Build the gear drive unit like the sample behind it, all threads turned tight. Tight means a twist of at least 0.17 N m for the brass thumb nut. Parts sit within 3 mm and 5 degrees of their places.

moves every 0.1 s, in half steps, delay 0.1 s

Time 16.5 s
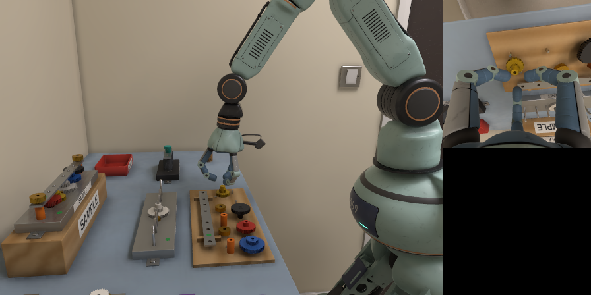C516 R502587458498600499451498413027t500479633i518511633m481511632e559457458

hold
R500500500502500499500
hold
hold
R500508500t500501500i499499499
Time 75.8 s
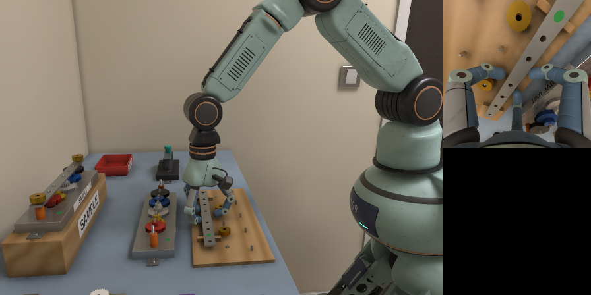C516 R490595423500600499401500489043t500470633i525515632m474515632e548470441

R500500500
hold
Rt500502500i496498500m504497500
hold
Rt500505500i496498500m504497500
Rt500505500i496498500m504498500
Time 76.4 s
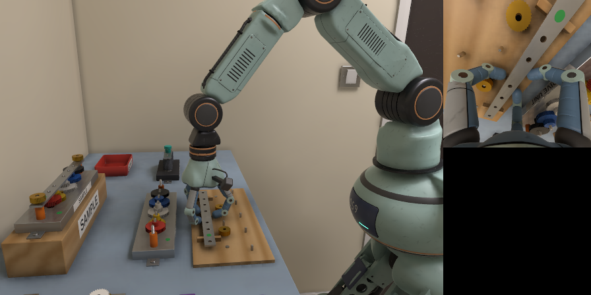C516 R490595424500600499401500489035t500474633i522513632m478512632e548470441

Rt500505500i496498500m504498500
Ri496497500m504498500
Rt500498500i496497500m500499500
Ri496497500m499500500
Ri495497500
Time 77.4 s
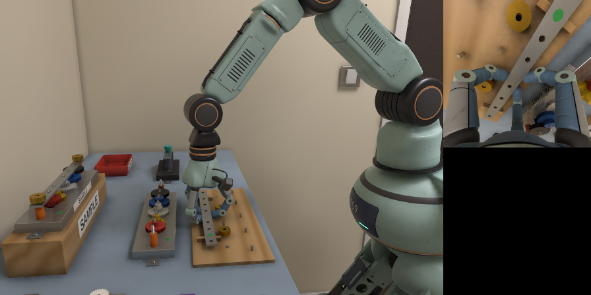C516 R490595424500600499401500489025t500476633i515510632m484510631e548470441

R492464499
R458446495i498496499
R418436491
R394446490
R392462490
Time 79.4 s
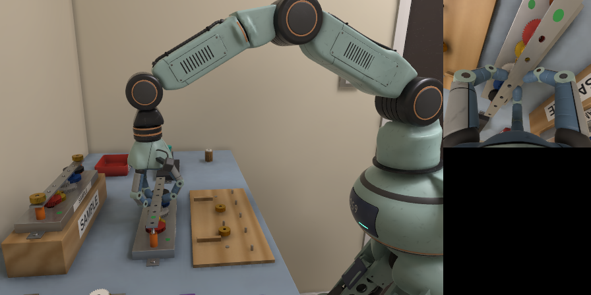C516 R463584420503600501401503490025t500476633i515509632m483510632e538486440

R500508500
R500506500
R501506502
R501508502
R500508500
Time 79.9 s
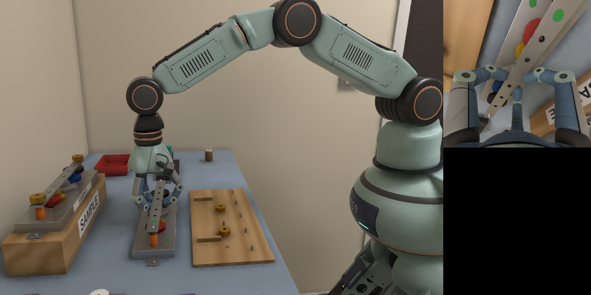C516 R463587420503600501401503490025t500476633i515509632m483510632e537487440

R500508500
R500508500
R500506500
hold
R500498500
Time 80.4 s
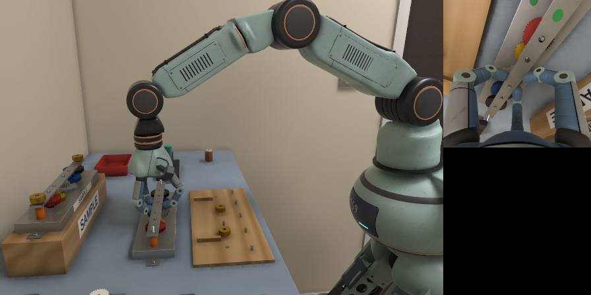C516 R463588420503600501401503490025t500476633i515509632m483510632e537488439

hold
R500500500
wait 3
Rt500503498i500498499m500498499
Rt500501500i500499500m500499500
Rt500498500i502501500m498501500
Rt500496500i503502500m496502500
Rt500492501i510505500m492504500
Rt500494499
Rt500499499
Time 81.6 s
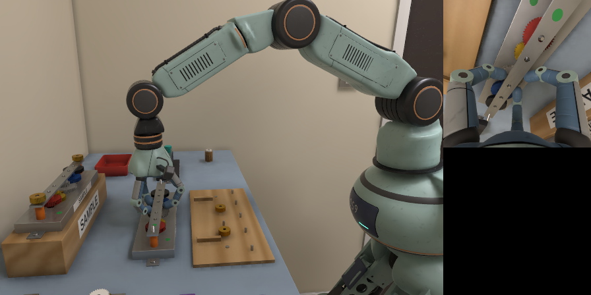C516 R463588420503600501401503490038t500469634i521513633m478513632e537488439

Rt500503499
R500496500i501500500
R500488500
R503474500498496507500
R510452502495486522500
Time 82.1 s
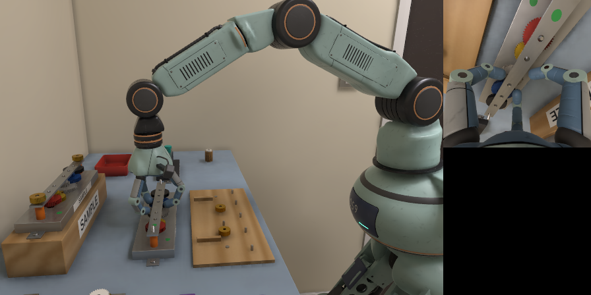C516 R463585420501600500401501489042t500471633i525515633m475514632e538485440

R528440509495470535500
R559448519500446541500
R584468528507428541500
R593494533515422532500
R596518533521420519500
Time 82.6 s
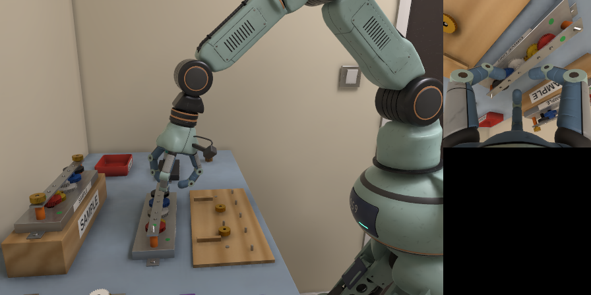C516 R478575426469595494424471441042t500471633i525515633m475514632e560457446

R592534531524420504500
R584540528527420489500
R567542523527420476500
R547536516523430468500
R525530508517452463500
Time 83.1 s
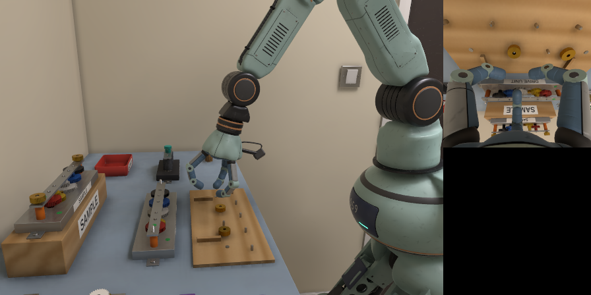C516 R498584432481598495478490403042t500471633i525515633m475514632e562456448

R510520502511472466500
R501510502505488481500
R500502500
R503500500500500500500
hold
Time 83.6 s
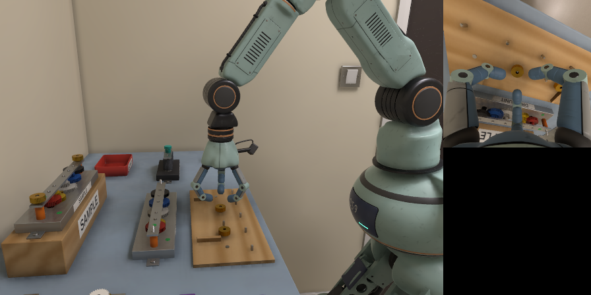C516 R500587433500600500496500400042t500471633i525515633m475514632e557460447

R498504501t500505500i496497500m504498501
R498512501
R500522500t500502500i498499500m502499500
R500532500t500501499i497499498m503498498
R500536500t500501500i498499500m501499500
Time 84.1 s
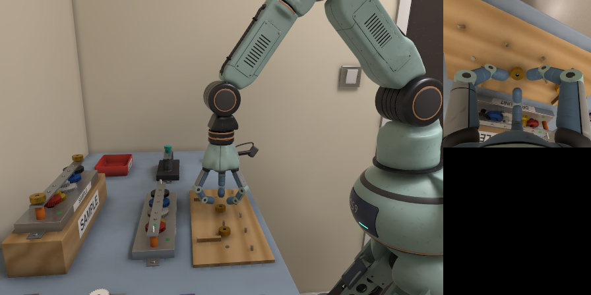C516 R500592433500600500496500400034t500475632i522512632m479512632e555462446

R500526500t500500499i498499499m502499499
R500514500t500502499i495497498m505497498
R500506500t500501500i499500500m501500500
Ri501501501m499501501
hold
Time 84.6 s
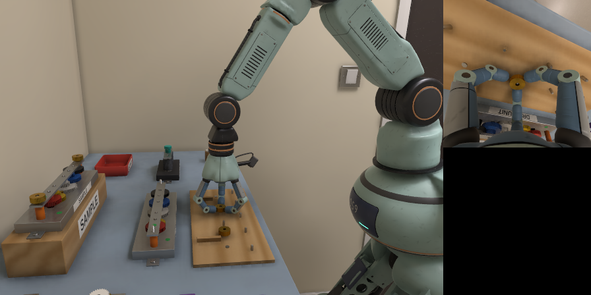C516 R500596433500600500495500400028t500477632i518511631m482511631e552465446

hold
Rt500505500i496498500m504498500
hold
Rt500504500m504497500
Rt500503500i496498500m504497500
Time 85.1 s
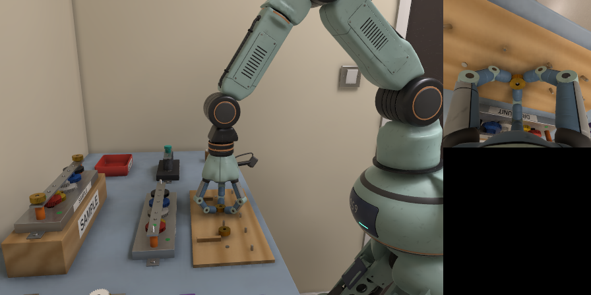C516 R500596433500600500495500400022t500481632i517510632m484510633e552464446

Rt500499500i500499500m500499500
Rt500500499i497498498m503499498
Rt500503497i495497496m505497496
Rt500505497i493496495m507496495
R500496500t500504498i494497496
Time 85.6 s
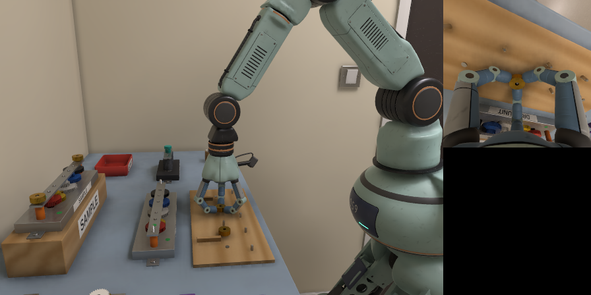C516 R500596433500600500495500400020t500482631i515509631m485509632e552464446

R500486500i494497497m506497497
R497472503500496500500
R489454506500486500500
R472442513500470500500
R446440523500446500500
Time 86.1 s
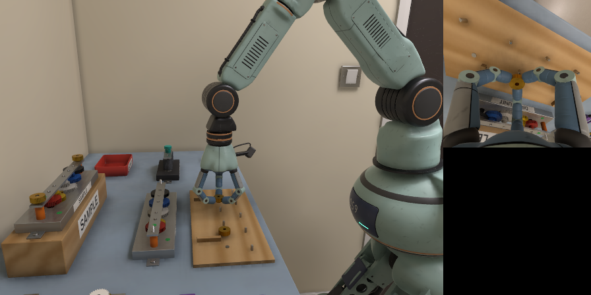C516 R497586435500600500507500400019t500482631i515508631m485509632e556461447

R425446532500428500500
R412456537500420500500
R408468538500418500500
R406482540501418502500
R410494539501418502500
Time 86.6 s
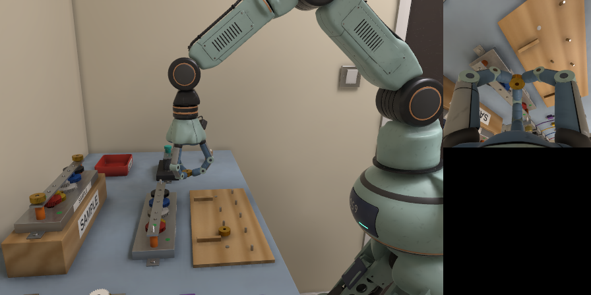C516 R472576445500600500577499436019t500482631i515508631m485509632e548468452

R424506533501420502500
R442516524500430503500
R467520514500450503500
R487520506500472503500
R497514503501488502500m505496496
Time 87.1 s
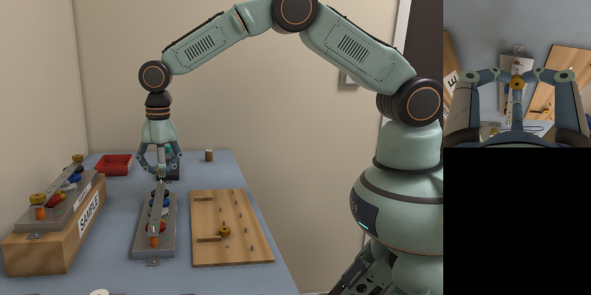C516 R461580450500600500598500478019t500482631i515508631m485509632e540479454

R500508500
hold
hold
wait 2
R500502500
R502506499
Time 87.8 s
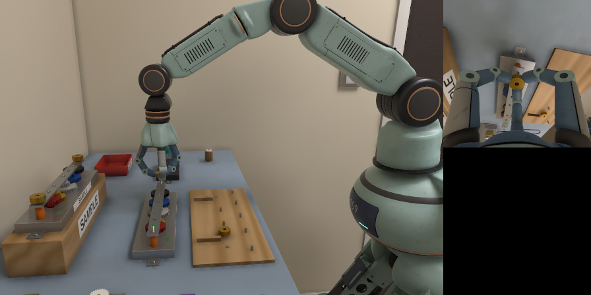C516 R461581450500600500598500478019t500482631i515508631m485508631e539480454

R502508499
R500510500
R500512500
R500512500
R500510500
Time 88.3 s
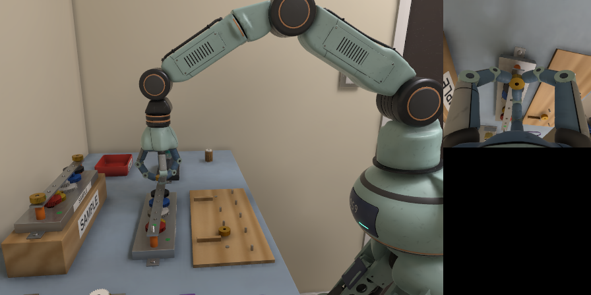C516 R461584450500600500598500478019t500482631i515508631m485508631e539481454

R500508500
hold
R500500500
hold
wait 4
R500500500500512500500
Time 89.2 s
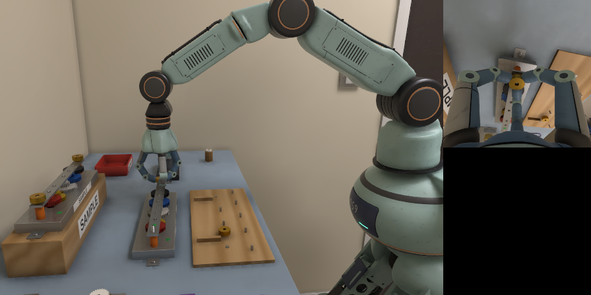C516 R461584450500600500598500478019t500482631i515508631m485508631e538481454

R500500500499532498500
R500500500499566498500
R500500500500598500500
R500500500500612500500
R500500500500618500500i494498497m504497498
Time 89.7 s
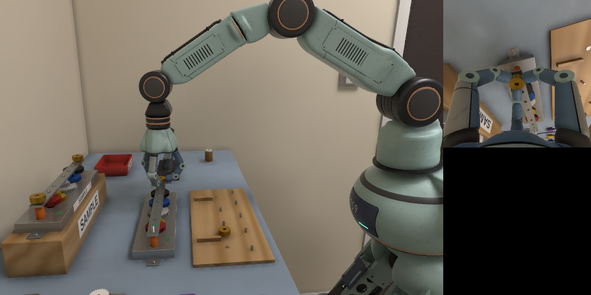C516 R461584450500600500553500415019t500482631i515508631m485508631e538481454

R500500500500618500500
R500500500500616500500
R500500500499616498500
R500500500499618498500
R498502501500616500500
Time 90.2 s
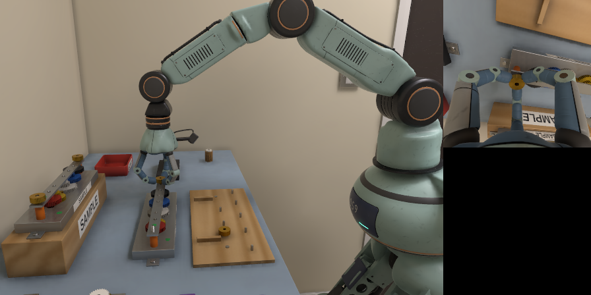C516 R461584450500600500450500414019t500482631i515508631m485509632e538481454

R500502500500614500500
R500500500500618500500
R500500500499618498500
R500500500499616498500
R501500502500614500500
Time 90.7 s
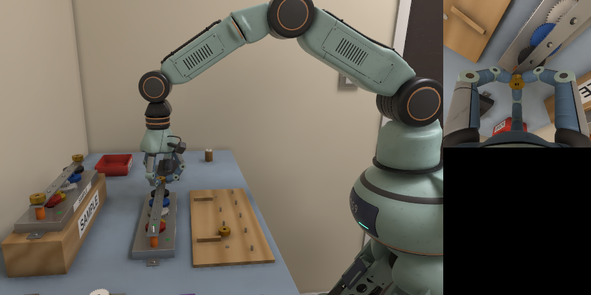C516 R461584450500600499400500494019t500482631i515508631m485509632e538482454

R501502502500616500500
R500502500500618500500
R500500500500618500500
R500500500500618500500
R501500502500614500500
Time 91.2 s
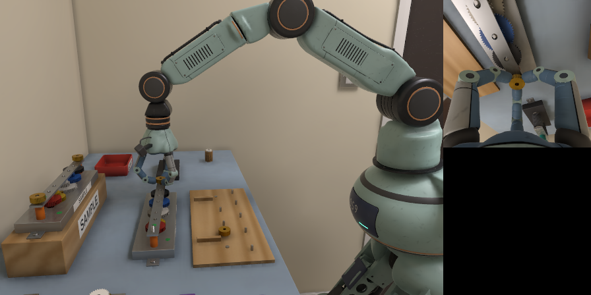C516 R461585450500600500458500591019t500482631i515508631m485509632e538482454

R501500502500616500500
R500500500500618500500
R500500500500616500500
R502500499500616500500m504496497
R502502499500618500500
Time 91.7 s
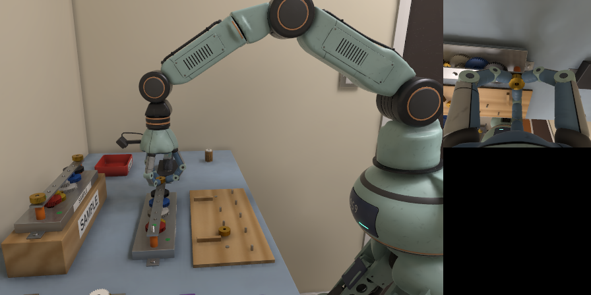C516 R461585450500600500561500579019t500482631i515508631m485508632e538481454

R500502500500616500500
R500500500500608500500
R500500500500568500500
R500500500500526500500
hold
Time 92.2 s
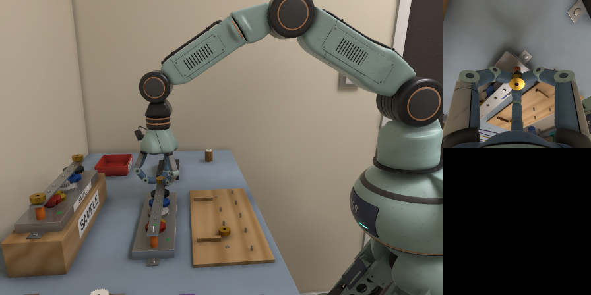C516 R461585450500600500596500527019t500482631i515508631m485508631e538481454

hold
R500500500500486500500t500502499i495499498m504497498
R500500500500468500500t500501499i498500499m501499499
R500500500500434500500t500499500i501500500m499501500
R500500500500400500500t500498500i502500500m499502500
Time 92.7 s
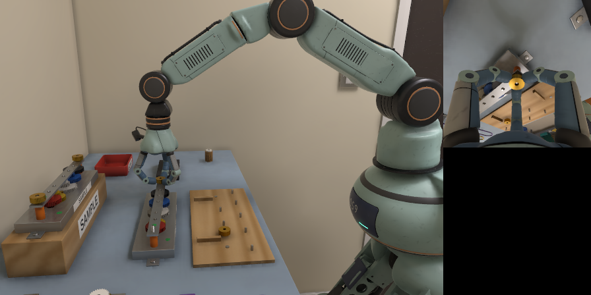C516 R461584450500600500586500551021t500481632i515509632m483508632e538481454

R500502500500384500500i502500500
R500502500500384500500
R500500500498384501500
R500498500498382501500
R500498500500382500500
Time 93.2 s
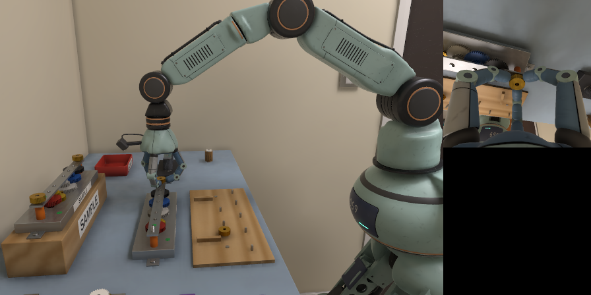C516 R461585450500600499495501600024t500480632i517509632m483510632e538481454

R500500500501382502500
R499500498501382502500
R500500500500384500500
R500500500500384500500
R500500500500384500500
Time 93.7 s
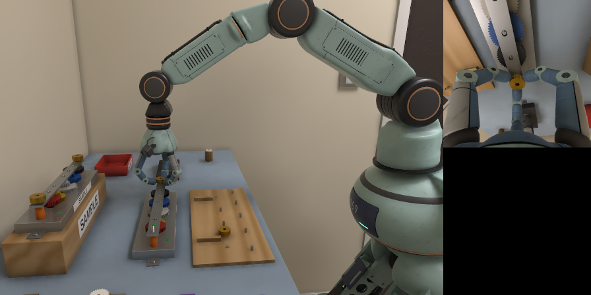C516 R461585450500600499409500541024t500480632i518509632m483510632e538481454

R500500500500382500500
R500500500500382500500
R500500500501382502500
R500500500501382502500
R500500500500384500500m499500500
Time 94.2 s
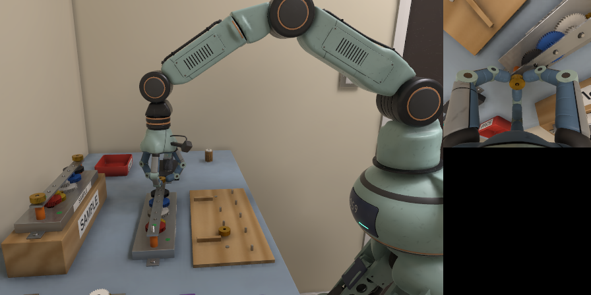C516 R461584450500600500430499428024t500480632i518509632m483510632e538481454

R500500500500382500500i500501500
R500500500500384500500
R500500500501384502500t500499501i501501501
R500500500501384502500m499501501
R500500500500382500500
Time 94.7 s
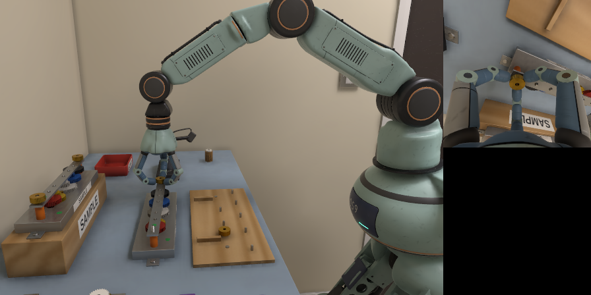C516 R461584450500600499532500405026t500479632i518510633m482510632e538481454

R500500500500384500500
R500500500501384502500
R500500500501382502500
R500500500500392500500
R500500500500430500500
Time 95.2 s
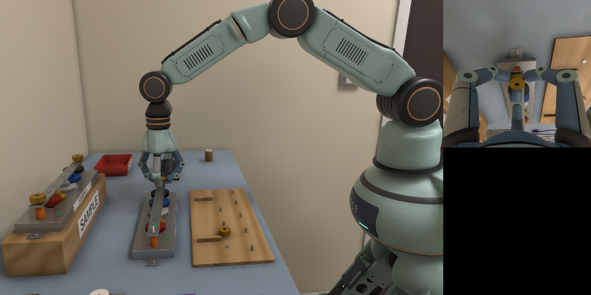C516 R461585450500600500597500478027t500479632i518510633m481511633e538482454

hold
hold
hold
R500500500500504500500t500505500i496497500m505498500
R500500500500514500500
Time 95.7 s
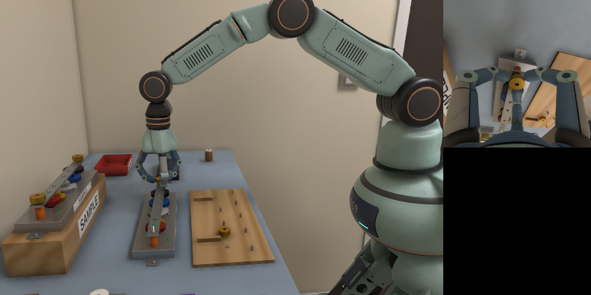C516 R461585450500600500598500480022t500481633i517509633m483510633e538481454

R500500500500550500500t500505500i495497500m505497500
R500500500500588500500t500500499i498499499m501499499
R500500500500608500500t500503497i494498496m504496496
R500500500499612498500t500505496i491496494m508494494
R500500500499612498500t500506496i491495493m509494493
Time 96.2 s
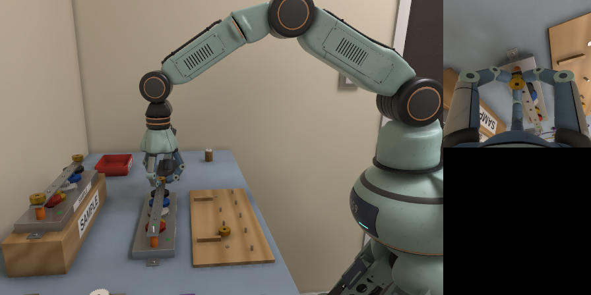C516 R461585450500600500558500418020t500482632i515508633m485509632e538481454

R500500500500610500500m509495494
R500498500500610500500
R500498500500612500500i492496495m508495495
R500498500500612500500
R500498500500612500500
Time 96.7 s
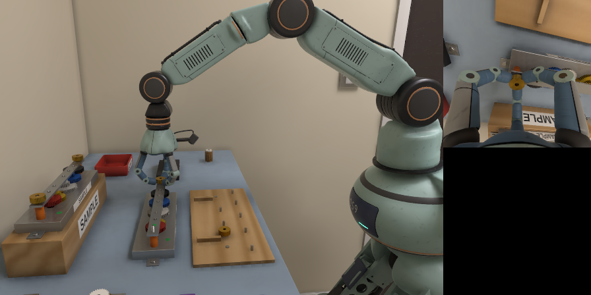C516 R461585450500600500458500409019t500482632i515508632m485509632e538481454

R500498500499610498500
R500498500499610498500
R501498502500610500500
R501498502500612500500
R500498500500612500500
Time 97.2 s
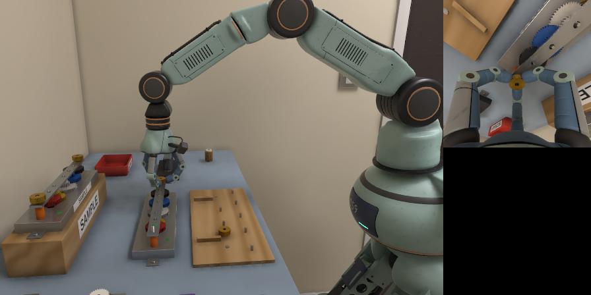C516 R461585450500600500401500489019t500482632i515508632m485509632e538482454

R500498500500612500500
R500498500500610500500
R500498500498610501500
R500498500498610501500
R500498500499610498500
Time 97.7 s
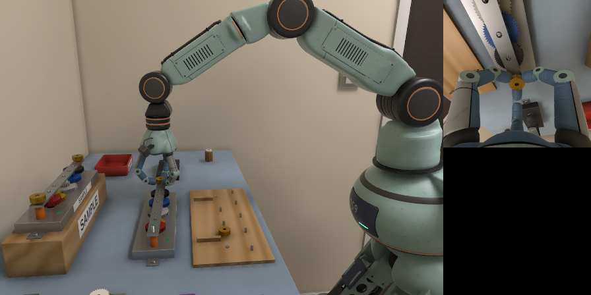C516 R461585450499600500440500580019t500482632i515508632m485509632e538481454

R500498500499610498500
R502498499500610500500
R502498499500612500500
R500498500500610500500
R500498500500610500500
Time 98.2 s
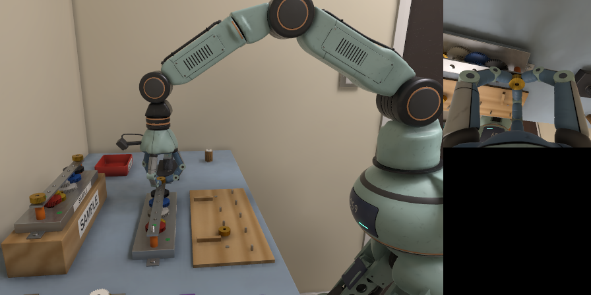C516 R461585450500600499548501588019t500482632i515508632m485509632e538481454

R500498500500610500500
R500498500500610500500
R500498500500602500500
R500498500500564500500
R500498500500524500500
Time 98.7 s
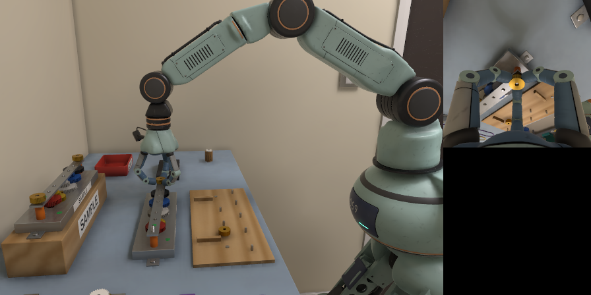C516 R461585450499600500596501528019t500482632i515508632m485509632e538481454

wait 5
R500496500
hold
hold
R500496500500486500500t500504498i494496496m506496496
R500496500500468500500t500501500i498499499m502499499
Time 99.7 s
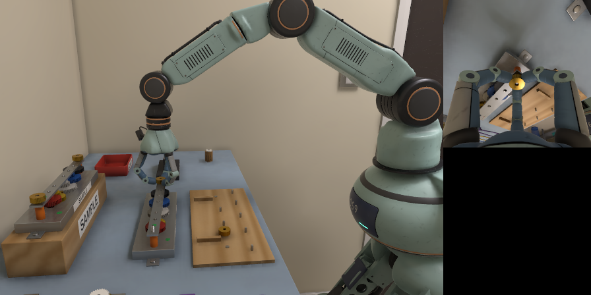C516 R461585450500600500595501530019t500482632i515508632m485508632e538481454

R500498500500434500500t500499500i501500500m499501500
R500498500500402500500t500497500i503501500m498502500
R500498500500384500500
R500500500500382500500
R500502500500384500500i501501500m499501500
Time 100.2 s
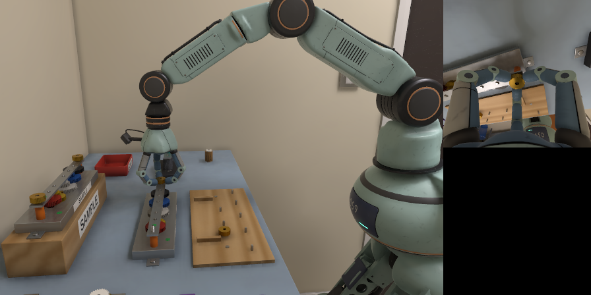C516 R461584450500600499538501592025t500479632i518510633m483510633e538481454

R500502500500382500500
R500500500501382502500
R500500500501384502500
R500500500500382500500
R500500500500382500500
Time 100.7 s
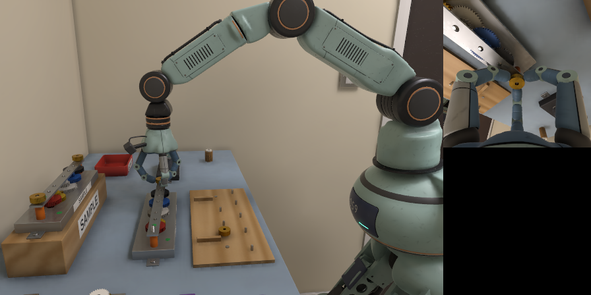C516 R461584450500600500434500575026t500479632i518510633m482511633e538481454

R500500500500384500500
R500500500500384500500
R500500500500382500500
R500500500500382500500
R500500500501382502500
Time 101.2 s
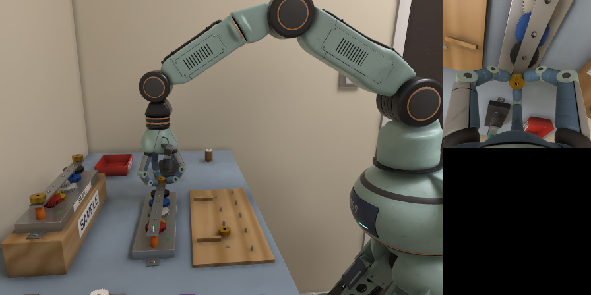C516 R461584450500600499403500476026t500479632i518510633m482511633e538481454

R500500500501384502500
R500500500500382500500
R500500500500382500500
R500500500500384500500
R500498500501382502500
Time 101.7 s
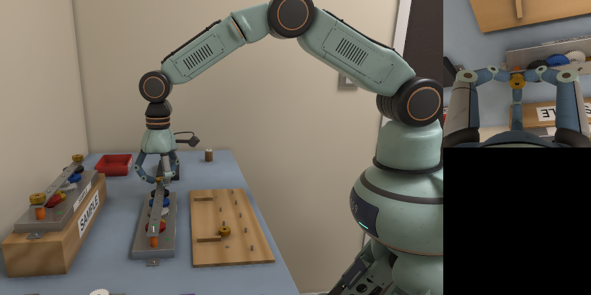C516 R461584450500600499466499406026t500479632i518510633m482511633e538481454

R500500500501382502500
R500500500500382500500
R500500500500384500500
R500500500501384502500
R500500500501384502500
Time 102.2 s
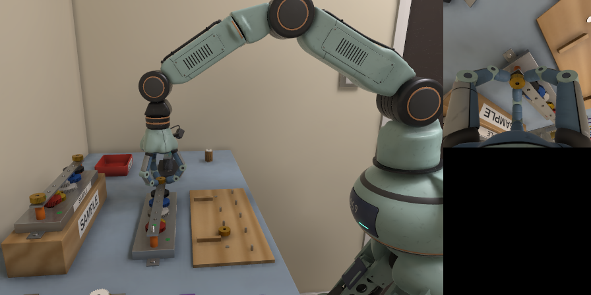C516 R461584450500600500576500435026t500479632i518510633m482511633e538481454

R500500500500390500500
R500500500500432500500
hold
hold
R500500500500500500500
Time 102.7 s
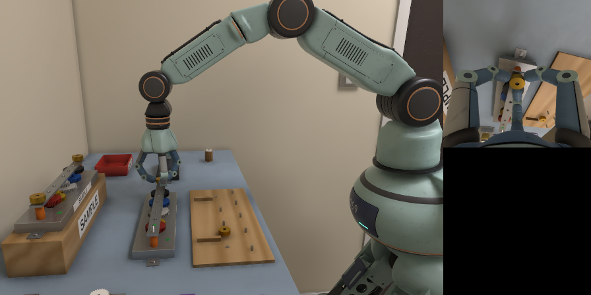C516 R461584450500600500598500482026t500479632i518510633m482511633e538481454

hold
Rt500505500i495498500m504497500
R500500500500504500500
R500500500500514500500t500505500i496497500m505497500
R500500500500550500500t500500499i498498498m502499498
R500500500500590500500t500503497i494497495m506497495
R500500500500608500500t500505496i490496493m508494493
